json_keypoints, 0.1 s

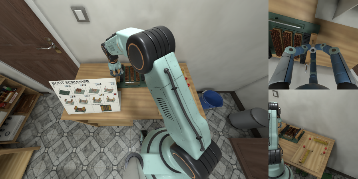R 492 352 149, 3 0 -100, 24 97 1, 16, tips 0 -16 146, 13 7 146, -15 9 147. Base. Head 0 62. Camera 34 210 741, 47 0 -88, 0 -100 0
{"arm": {"points": [488.8, 351.4, 269.0, 488.1, 334.0, 148.9, 496.8, 369.3, 149.3], "thumb": [0.0, -16.3, 146.0], "index": [13.3, 7.4, 146.3], "middle": [-14.8, 8.6, 146.6]}, "base": [0.0, 0.0, 0.000], "head": [0.001, 1.082]}

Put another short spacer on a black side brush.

{"arm": {"points": [488.7, 351.3, 260.0, 489.9, 341.2, 140.0, 495.0, 362.1, 140.2], "thumb": [0.0, -11.0, 144.0], "index": [6.6, 3.1, 143.2], "middle": [-6.5, 3.5, 142.7]}, "base": [-0.2, 0.0, 0.000]}
